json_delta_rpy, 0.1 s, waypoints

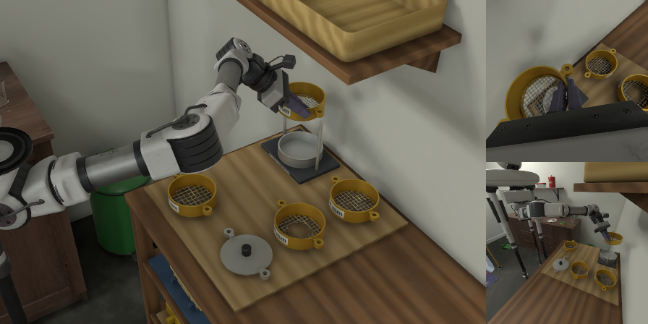R 868 304 201, 73 -11 -67, -15 -99 0, 6. Camera 554 -934 1138, 10 75 -65, 99 -13 0

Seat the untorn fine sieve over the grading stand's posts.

{"arm": {"position": {"x": 4.9, "y": 2.3, "z": 0.5}, "rotation": {"roll": 0.2, "pitch": -0.3, "yaw": 0.1}, "grip": 0.00}}
